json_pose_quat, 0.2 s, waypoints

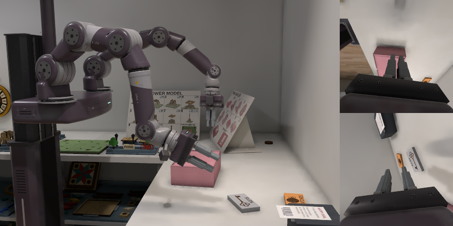R 603 -285 900, 90 -5 -43, -43 8 -90, 30. L 563 185 933, -3 -23 -97, 99 -15 1, 10. Base. Camera 680 -1350 1208, -19 97 -15, 98 19 -2
{"right": {"position": [0.603, -0.285, 0.900], "rotation": [0.377, -0.564, 0.631, -0.376], "gripper": 0.030}, "left": {"position": [0.563, 0.185, 0.933], "rotation": [0.078, 0.753, 0.648, -0.084], "gripper": 0.010}, "base": [0.000, 0.000, 0.000]}

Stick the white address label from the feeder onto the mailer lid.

{"right": {"position": [0.687, -0.352, 0.904], "rotation": [0.382, -0.572, 0.601, -0.406], "gripper": 0.031}, "left": {"position": [0.563, 0.184, 0.933], "rotation": [0.078, 0.753, 0.648, -0.085]}, "base": [-0.001, 0.000, 0.000]}
